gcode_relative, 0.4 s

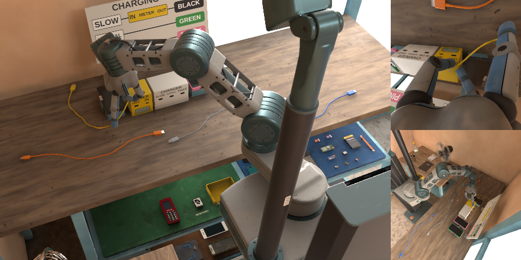R 599 308 96, 21 -22 -95, 72 70 0, 8, tips 0 -14 158, 112 0 148, 0 13 157, -112 0 148. Base. Camera -489 534 1123, 62 -26 -74, -38 -92 0

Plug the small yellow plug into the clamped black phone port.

G91 G1 X-0.5 Y-0.1 Z-2.1 A0.0 B0.0 C0.0 S0.0
M100 (index) 0.9 0.0 -0.9
M100 (middle) 0.0 1.1 0.0
